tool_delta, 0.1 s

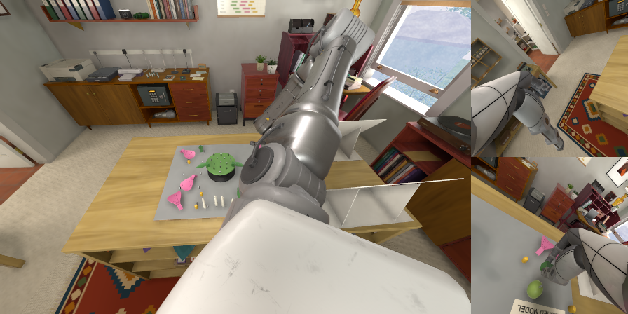R 160 596 621, 2 100 5, 13 -5 99, 2, tips 16 37 134, 17 64 135, 7 48 68, -11 45 61. L -565 216 -27, 0 100 0, 90 0 -43, 104, tips 9 10 133, 25 -112 135, 6 -113 135, -11 -113 131. Base. Head -65 45. Camera 698, 0 71 70, 100 0 0

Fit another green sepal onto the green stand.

R528496493498499482498t503529488i505471486m500500500r500502500 L500501500500500500500 B500500500 E501500
